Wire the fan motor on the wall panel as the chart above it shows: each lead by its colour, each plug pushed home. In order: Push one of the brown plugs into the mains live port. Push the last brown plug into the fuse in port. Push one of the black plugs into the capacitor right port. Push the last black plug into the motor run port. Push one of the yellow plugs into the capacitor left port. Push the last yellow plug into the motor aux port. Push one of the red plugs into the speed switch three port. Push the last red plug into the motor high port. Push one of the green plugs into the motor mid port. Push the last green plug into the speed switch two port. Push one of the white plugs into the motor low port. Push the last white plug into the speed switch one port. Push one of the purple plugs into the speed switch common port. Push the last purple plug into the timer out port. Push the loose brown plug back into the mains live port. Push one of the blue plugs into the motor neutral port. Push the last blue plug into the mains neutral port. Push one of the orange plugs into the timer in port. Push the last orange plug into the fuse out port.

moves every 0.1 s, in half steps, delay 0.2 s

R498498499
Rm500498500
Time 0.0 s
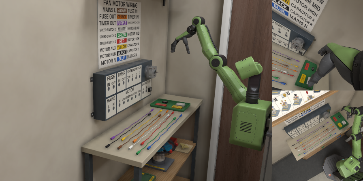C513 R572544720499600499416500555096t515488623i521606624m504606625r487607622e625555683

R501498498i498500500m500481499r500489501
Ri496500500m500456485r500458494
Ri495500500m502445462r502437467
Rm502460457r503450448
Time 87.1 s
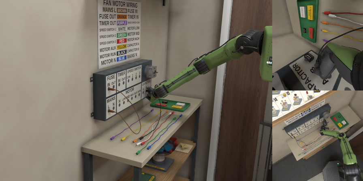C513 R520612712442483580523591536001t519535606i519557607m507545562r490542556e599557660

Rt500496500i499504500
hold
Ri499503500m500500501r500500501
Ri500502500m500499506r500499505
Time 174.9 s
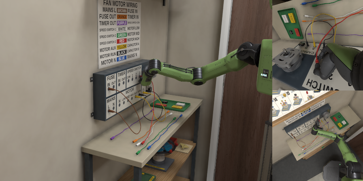C513 R509582687458498591503600503001t518534606i519556609m506545563r489543556e592573658

Rt500495502i499505500m500500501
Rt500498499i500506499m500499505r500498505
Rt500501498i500503499m500500506r501498506
Rt500502499m500500506r501498506
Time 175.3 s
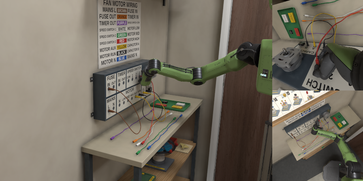C513 R508582687458498591503600503009t518529608i518561609m506545564r489543556e592573658

R506502494503500499500m500500506r501500505
R510504495504500498500t499505500i500495500m500499505r500500504
hold
Rt500504500i501495500
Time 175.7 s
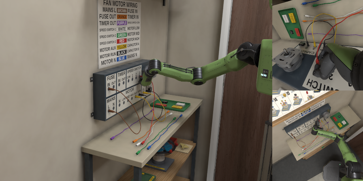C513 R509582687458497591504600505008t518531606i518563608m507544572r490540564e592573658

Rt501497500i501495500
R499502495t500497500i500499500
Rt501506496i501493496m500500499r500500499
Rt502516492i503487491m500500497r500500497
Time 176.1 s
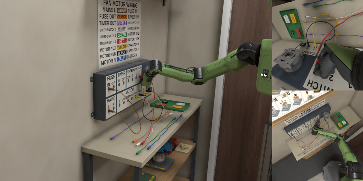C513 R510582687458497591504600505004t518532607i519557608m507543574r490540566e593573659

Rt503520489i504483488
Rm500500497r500500497
Rt502520488i504481487m500500497r500500497
R498500496m500500497
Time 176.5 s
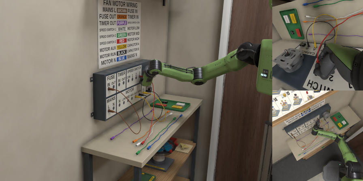C513 R510582687458497591504600505001t518534606i519556608m507544571r490540563e593573659

R494500499m500500497r500500497
R487500502499500502500
R482500503496500502500m500500497r500501497
R477500507
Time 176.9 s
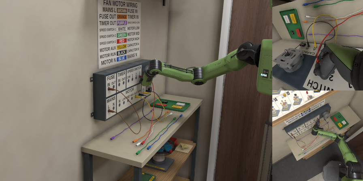C513 R510582687458498591504600504000t518535606i519557608m507544567r490540559e593573658

R473502510496498502500m500500497r500501498
R475502511
R481502508
R484502504m500501499r500501499
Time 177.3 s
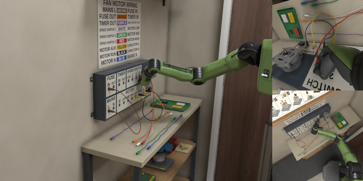C513 R508582688458499591503600502000t520535605i519557608m507544564r490542557e591573657

R489502503
R493502500503500499500
hold
hold
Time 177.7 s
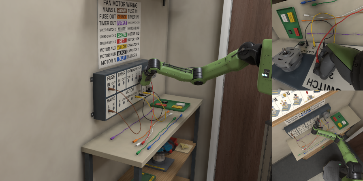C513 R508582688458499591503600502001t520535606i519557608m507545563r490543556e591573657

R497502498
R502502497502502501500t500515492i502485491
R503502495t500505497i501494497
Rt500499500i500501500
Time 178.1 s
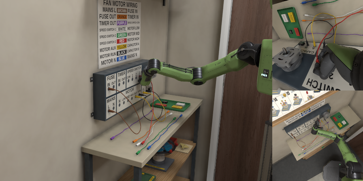C513 R508582688458499591503600503001t519535606i519556608m507545563r490543556e592573657

R502500497t500498500i499503499
Rt500496500i499504500
Rt501495501i500504499
Rt500498500i500504500m500500502r500499502
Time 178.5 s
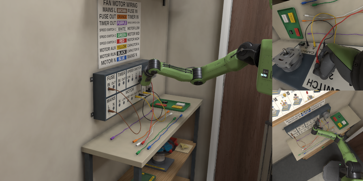C513 R508582688458498591503600503004t519533606i519559608m507545563r490543556e592573658

Rt499500500i499503500m500499506r500499505
R501500491t499499500i499504500r500498506
R508502475t499498500m500500506r500498506
R519502457498500499500t499498500m500500506r500499505
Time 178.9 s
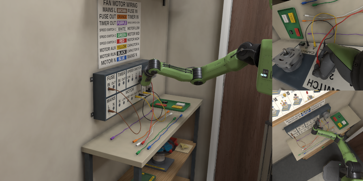C513 R508582688458498591503600503009t519530606i518564608m507544568r490541560e592573658

R533502450499500497500
R544500447502502501500r500500502
R554492434500506516500r500500501
R559484421491508534500
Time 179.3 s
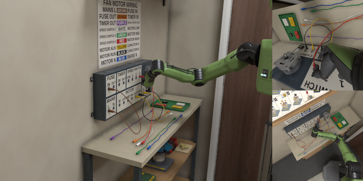C513 R514582680458499591504600503011t518528606i518566608m507544573r490540565e593574658

R554500411481510547500
R547526407469510551500
R537546411458514550500
R528558414453522544500
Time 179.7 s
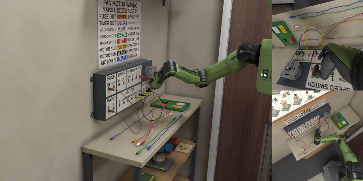C513 R528582662464499593473596491012t518528606i518566608m507544574r490540566e600579660

R520568416448528536500
R515572416447530529500
R514574415449532527500
R513576417450534526500
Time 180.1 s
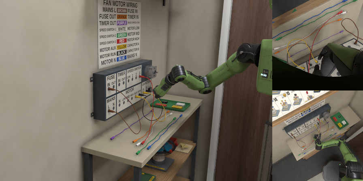C513 R534596647479526594444576467012t518528606i518566608m507544574r490540566e604588654

R512576414448536525500
R509576412449536523500
R507576411448538520500
R506576413449540518500
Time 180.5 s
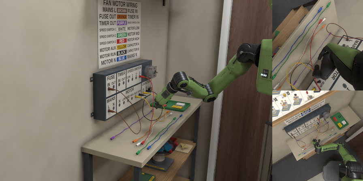C513 R537610634493554584424552460012t518528606i518566608m507544574r490540566e606595647

R503574413449540518500
R500572414451540520500
R493568419451542520500
R485562424451542520500
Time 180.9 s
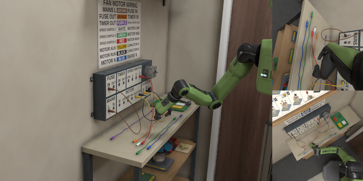C513 R538626618505581558408527470012t518528606i518566608m507544574r490540566e611603638

R471554431452542522500
R460546439452544522500
R452536448453544523500
R446528454452542525500
